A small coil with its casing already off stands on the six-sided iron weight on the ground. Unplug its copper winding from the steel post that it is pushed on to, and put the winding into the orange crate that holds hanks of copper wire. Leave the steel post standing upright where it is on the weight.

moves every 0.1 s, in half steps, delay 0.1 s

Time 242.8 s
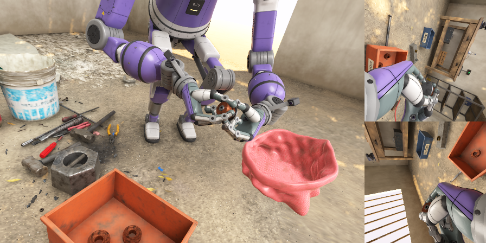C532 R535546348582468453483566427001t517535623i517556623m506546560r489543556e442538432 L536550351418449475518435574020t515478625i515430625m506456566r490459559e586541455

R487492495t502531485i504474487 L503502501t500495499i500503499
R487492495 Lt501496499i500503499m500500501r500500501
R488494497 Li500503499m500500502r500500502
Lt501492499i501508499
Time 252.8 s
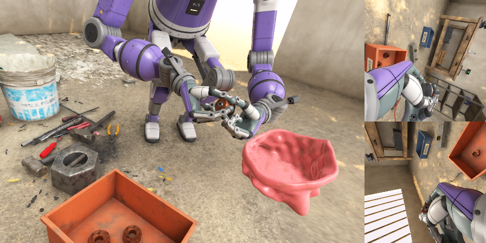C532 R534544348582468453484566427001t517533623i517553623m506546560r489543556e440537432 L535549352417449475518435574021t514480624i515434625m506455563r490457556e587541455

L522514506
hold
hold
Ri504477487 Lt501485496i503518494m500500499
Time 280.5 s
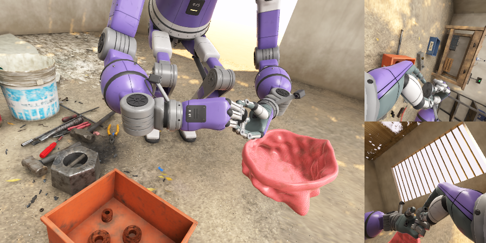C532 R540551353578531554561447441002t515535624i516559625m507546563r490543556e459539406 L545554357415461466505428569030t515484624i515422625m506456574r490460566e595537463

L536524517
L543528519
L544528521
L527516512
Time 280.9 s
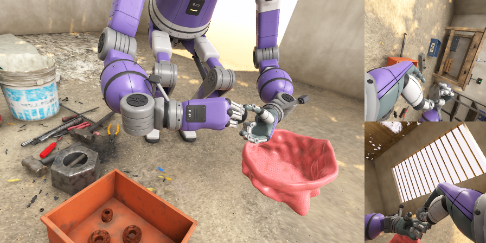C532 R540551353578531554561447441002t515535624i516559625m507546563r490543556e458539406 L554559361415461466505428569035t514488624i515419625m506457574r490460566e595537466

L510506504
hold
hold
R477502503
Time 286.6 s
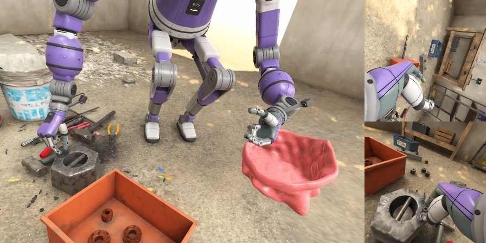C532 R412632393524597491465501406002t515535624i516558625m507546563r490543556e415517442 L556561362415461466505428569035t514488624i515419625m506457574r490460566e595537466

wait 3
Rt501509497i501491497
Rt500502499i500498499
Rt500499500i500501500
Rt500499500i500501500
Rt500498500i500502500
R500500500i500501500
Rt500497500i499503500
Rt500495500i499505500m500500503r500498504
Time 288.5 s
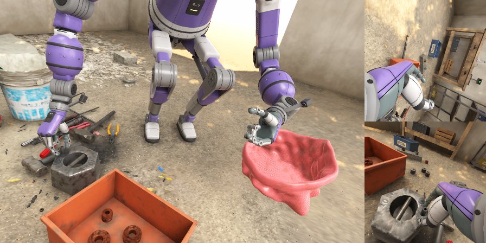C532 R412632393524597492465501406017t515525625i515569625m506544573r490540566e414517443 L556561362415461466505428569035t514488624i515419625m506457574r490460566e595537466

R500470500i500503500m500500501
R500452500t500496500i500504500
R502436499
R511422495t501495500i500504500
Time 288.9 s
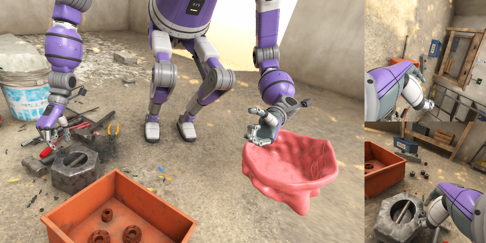C532 R412624393524597492465501406023t515521624i515574625m506544574r490540566e411511448 L556561362415461466505428569035t514488624i515419625m506457574r490460566e595537466

R522414491499500498500t500498500i500502500
R527406486t500495500i500504500e592518624
R529402488t500498500i500502500
R531412487t500496500i500504500
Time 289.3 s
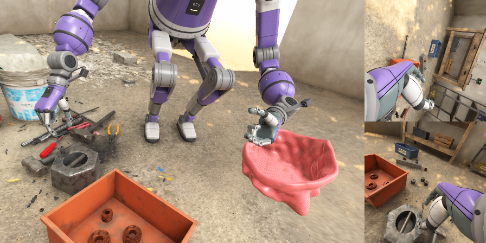C532 R416604391524597492465501406029t515516624i515577625m506544574r490540566e421509470 L556561362415461466505428569035t514488624i515419625m506457574r490460566e595537466

R536426487
R532442489500500500500i500502500
R526458489
R515480494
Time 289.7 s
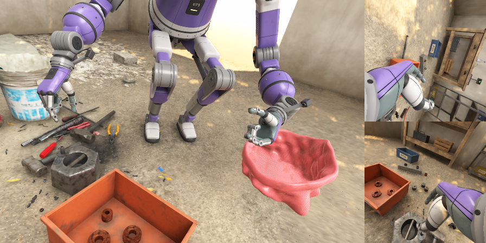C532 R423590389524597492465501406034t515514624i515580625m506544574r490540566e432510480 L556561362415461466505428569035t514488624i515419625m506457574r490460566e595537466

hold
R500500500
hold
hold
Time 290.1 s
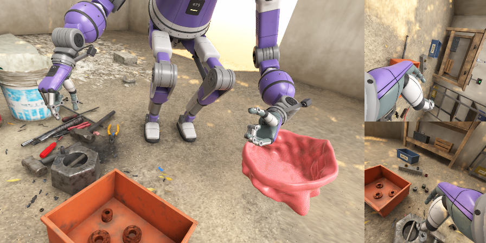C532 R424588388524597492465501406034t515513624i515580625m506544574r490540566e433510481 L556561362415461466505428569035t514488624i515419625m506457574r490460566e595537466

hold
hold
hold
hold
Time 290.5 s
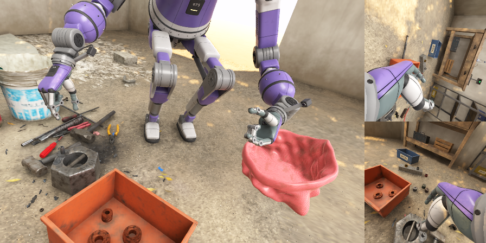C532 R424588388524597492465501406034t515513624i515580625m506544574r490540566e433510481 L556561362415461466505428569035t514488624i515419625m506457574r490460566e595537466

done
